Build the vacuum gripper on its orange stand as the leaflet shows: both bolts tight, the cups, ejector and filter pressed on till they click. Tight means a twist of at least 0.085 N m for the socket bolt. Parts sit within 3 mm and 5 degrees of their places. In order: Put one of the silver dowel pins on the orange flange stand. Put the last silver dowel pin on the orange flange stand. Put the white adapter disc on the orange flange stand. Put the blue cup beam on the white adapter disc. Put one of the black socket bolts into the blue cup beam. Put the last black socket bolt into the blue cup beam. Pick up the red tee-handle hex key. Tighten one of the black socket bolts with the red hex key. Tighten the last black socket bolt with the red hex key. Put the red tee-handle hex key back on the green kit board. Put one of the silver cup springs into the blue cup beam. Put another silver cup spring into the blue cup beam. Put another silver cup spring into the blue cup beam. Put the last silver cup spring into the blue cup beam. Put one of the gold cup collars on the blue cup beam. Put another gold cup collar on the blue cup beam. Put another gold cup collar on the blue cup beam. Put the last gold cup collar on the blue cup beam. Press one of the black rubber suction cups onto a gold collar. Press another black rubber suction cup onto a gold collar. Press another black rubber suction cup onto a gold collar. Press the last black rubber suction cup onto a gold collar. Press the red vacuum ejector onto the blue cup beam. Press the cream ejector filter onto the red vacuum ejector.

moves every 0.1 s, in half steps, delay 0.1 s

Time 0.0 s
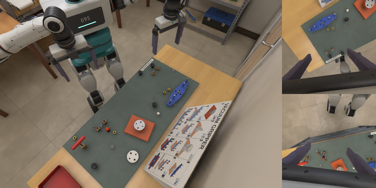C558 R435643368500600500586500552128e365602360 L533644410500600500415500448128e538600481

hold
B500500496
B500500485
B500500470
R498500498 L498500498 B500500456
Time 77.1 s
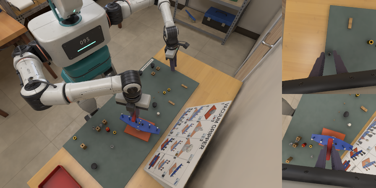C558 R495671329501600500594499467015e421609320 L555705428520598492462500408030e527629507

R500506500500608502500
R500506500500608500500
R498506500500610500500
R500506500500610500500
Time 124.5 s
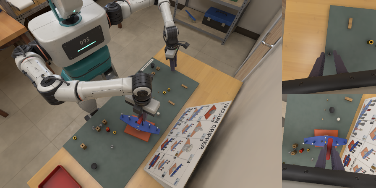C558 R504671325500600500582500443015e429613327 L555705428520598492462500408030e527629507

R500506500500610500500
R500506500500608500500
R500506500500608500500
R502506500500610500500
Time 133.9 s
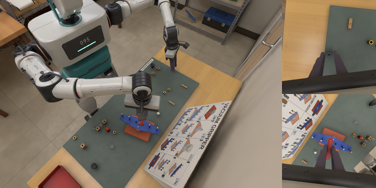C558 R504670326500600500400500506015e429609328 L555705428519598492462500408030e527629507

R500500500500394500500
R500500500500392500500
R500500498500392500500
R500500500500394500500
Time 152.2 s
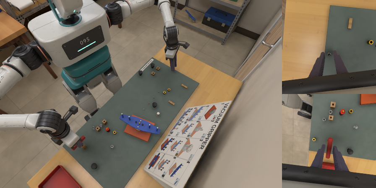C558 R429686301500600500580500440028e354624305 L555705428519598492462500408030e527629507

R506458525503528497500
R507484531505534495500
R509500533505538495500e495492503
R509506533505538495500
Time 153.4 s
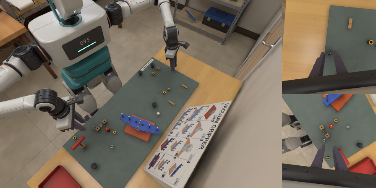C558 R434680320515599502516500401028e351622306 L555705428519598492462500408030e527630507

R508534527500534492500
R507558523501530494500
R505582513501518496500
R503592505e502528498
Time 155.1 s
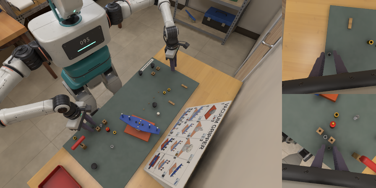C558 R436707326521598497487500401028e351631306 L555705428519598492462500408030e527629507

R500510500
R500508500
R500508500
hold
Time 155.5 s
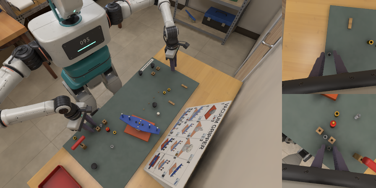C558 R436709326521598497487500401028e351632306 L555705428519598492462500408030e527629507

hold
hold
R500500500500500500472
hold
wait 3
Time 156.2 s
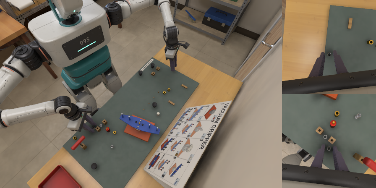C558 R436710326521598497487500401022e351632306 L555705428519598492462500408030e527629507

hold
R500492500
R500478500
R504454499
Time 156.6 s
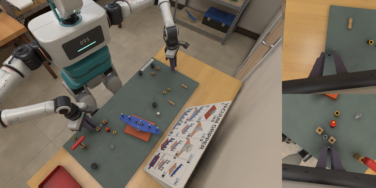C558 R436709326521598497487500401012e351632306 L555705428519598492462500408030e527629507

R510430500
R533426499
R565444496e568472483
R589460495e597474483
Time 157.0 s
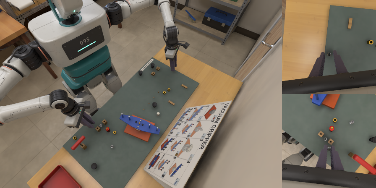C558 R439696326521598497487500401012e354627305 L555704428520598492462500408030e527629507

R599470494e600478488
R599474494
R597474495
R599474494
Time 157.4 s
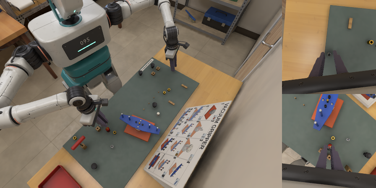C558 R460689325520598498487500401012e375622302 L555705428520598492462500408030e527630507

R599474494
R599474492
R599474492
R599474494
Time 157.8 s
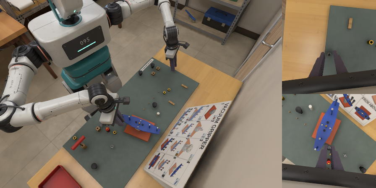C558 R481683324520598498487501401012e396620305 L555705428520598492462500408030e527630507

R599474494
R597476493
R592482492
R572498492
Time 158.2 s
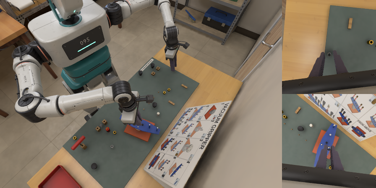C558 R503677323519598498487501401012e415618314 L555705428520598492462500408030e527630507

R538516496
R511522495
hold
R500504498
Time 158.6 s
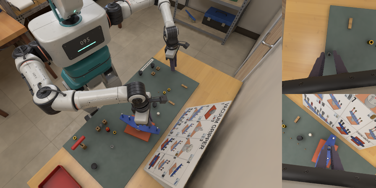C558 R513679322520598498487500401012e424619321 L555705428520598492462500408030e527630507

hold
hold
R500504498 L498502500
R500506498 L498506500
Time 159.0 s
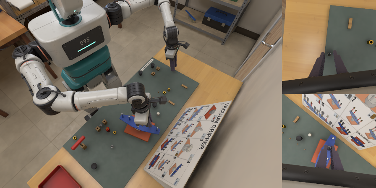C558 R513680322521598497487500401012e424620320 L555705428520598492462500408030e527630507

R500508500 L498508500
R500510500 L498508500
R500510500 L498510500
R500510500 L500510500
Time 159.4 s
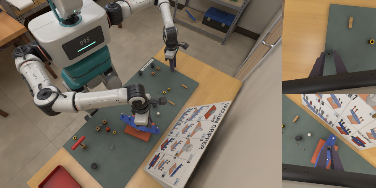C558 R513682322520598497487500401012e424620320 L554706428519598492462500408030e527630507

R500512500 L500510500
R502516500 L500510500
R502510500 L500510500
R500508502 L500508500
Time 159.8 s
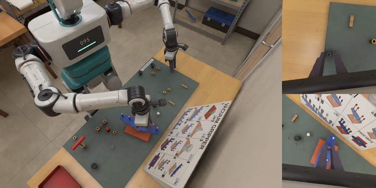C558 R513684322520598497487500401012e424622320 L554708428519598492462500408030e527630506

R500510500 L500506500
R502512500 L500504500
R502510500
R500510502
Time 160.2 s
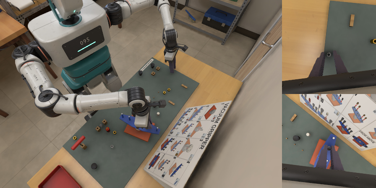C558 R513686322520598498487500401012e424623320 L554710428519598492462500408030e527630506

R500510502
R502510500
R502510500
R502510500
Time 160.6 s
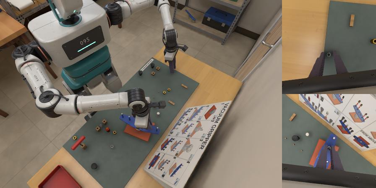C558 R513688322520598498487500401012e424624320 L554710428519598492462500408030e527630506

R502512500
R502512500
R502512500
R502510500
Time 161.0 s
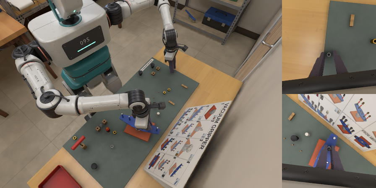C558 R513690322520598498487500401012e424625320 L554710428520598492462500408030e527630506

R502510500
R502510500
R502508500
hold
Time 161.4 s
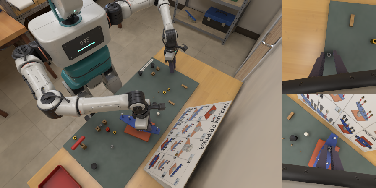C558 R513692322520598497487500401012e424626320 L554710428520598492462500408030e527630506

hold
R502504500500500500515 L502500500500498500470
R502504500500500500514
hold
hold
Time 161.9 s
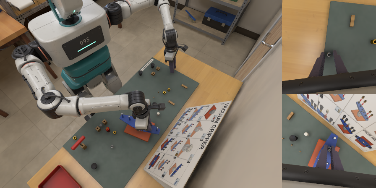C558 R513692322520598497487500401012e424626320 L554709428520598492463500407028e527630506

R500502500
hold
R500490500 L498492500
R500478500 L500476498
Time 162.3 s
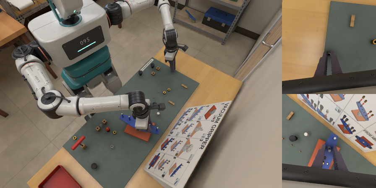C558 R513693322520598497487500401026e424626320 L555709428520598492462500407013e527630506

R498454500 L496456482
R495426497 L487442458
R475434489501500504500 L479444431
R441476474502500508500 L474460410
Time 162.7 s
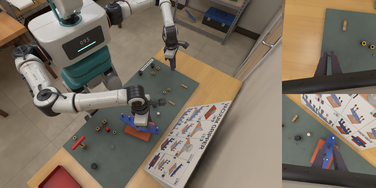C558 R512680322521598497487500401026e424621320 L553699422520598492462500407013e529629503

R418516463500500510500 L471474398e544478402
R409538459503500512500 L468478394
R409546461503500512504 L469476396
R412546462503500512500 L469478396
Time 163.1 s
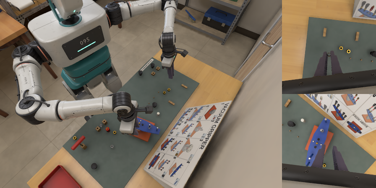C558 R494684314513599498487500401026e412621312 L546693400520598493463501407013e538625483

R412546462503500512500 L469476396
R412546462501500514500 L471476396
R416548463501500512500e449510483 L471476396
R423552466502500510500 L469478396
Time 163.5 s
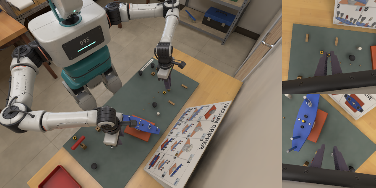C558 R475694305505600499487500401030e398625306 L539688377519598493463500407013e541622459

R443550476502500508500 L469478396
R473542488 L471476396
R493528497 L471476396
R500512500 L471476398
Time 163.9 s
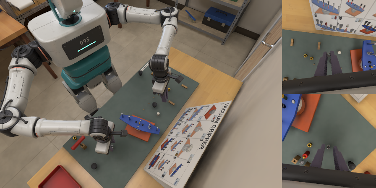C558 R465704301500600500487500401030e390628304 L533683354519598493463501407013e536619435

L471476396
R500500500 L471476396498502498500
L471478398
L474482403
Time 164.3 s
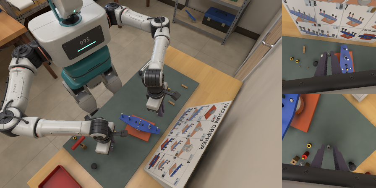C558 R465705301500600500487500401030e390629304 L526678332519598493462501407013e524617414

L480494420
L490514455
L498526482
hold
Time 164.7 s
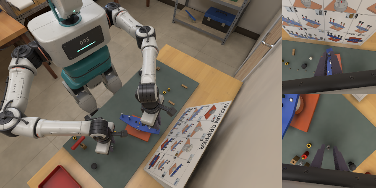C558 R465705301500600500487500401030e390629304 L522678318520598493462501407013e508618398

hold
L502500502
hold
L502502500
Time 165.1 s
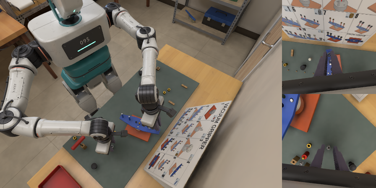C558 R465705301500600500487500401030e390629304 L522680318520598492462500408013e508619398

R496504501 L500506500
R496508501 L500510500
R496510501 L500512500
R498510500 L500512500
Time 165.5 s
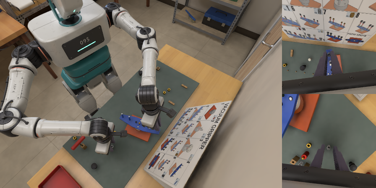C558 R465706301500600500487500401030e390629304 L522681318520598492462500408013e508620398

R498510500 L500510500
R500510500 L502512500
R500510502 L500510500
R500510500 L502512500
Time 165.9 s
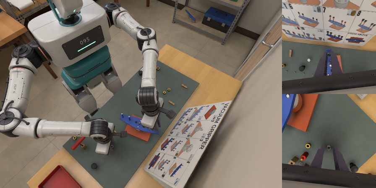C558 R464708301500600500487500401030e390630304 L522683318519598492462500408013e508621398

R500510500 L502512500
R500508500 L502512500
L500512500
L500512500
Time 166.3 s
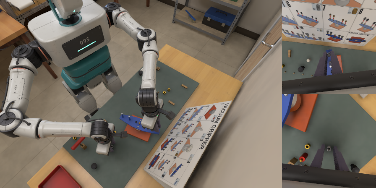C558 R464710301500600500487500401030e390631304 L522686318520598492462500408013e509622398

L500512500
L500510500
L500510500
L500510500
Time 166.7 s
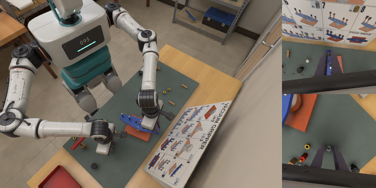C558 R464710301500600500487500401030e390631304 L522688318520598492462500408013e509623398

L502512500
L500512500
L500512500
L500512500
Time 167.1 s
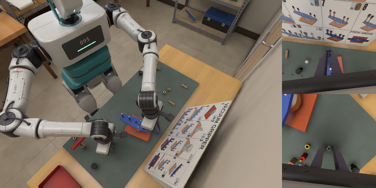C558 R464710301500600500487500401030e390631304 L522691318520598492462500408013e509624398

L500510498
L500508498
hold
hold
L500502500
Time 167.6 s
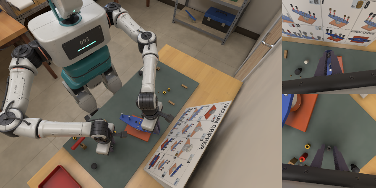C558 R464710301500600500487500401030e390631304 L522692318520598492462500408013e509625398

hold
hold
hold
L500500500
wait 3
R500500500500500500470 L500500500500500500515
L500500500500500500514
hold
hold
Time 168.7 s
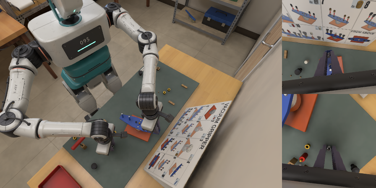C558 R464710301500600500487500401012e390631304 L522692318520598492462500408023e509625398

hold
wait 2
L500488500
R500498500 L500472500
R500486500 L500444502
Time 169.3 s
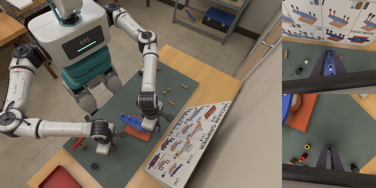C558 R464710301500600500487500401012e390631304 L522690318520598492462500408027e509625398

R500470500 L502426508500498502500
R502444502 L513444538500490500500
R505422505 L524480572500484500500
R520418524 L533512593500482500500
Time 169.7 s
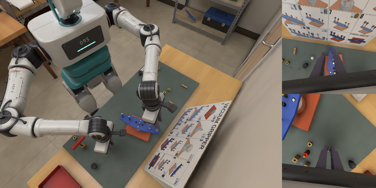C558 R465701301501600500487500401012e389628303 L524678323520598493466500406027e512618401

R533426546500500502500 L531528595502480502506
R544440562 L529536596502480502500
R552454568 L529536596502480502500
R555458574 L532536597500480502500
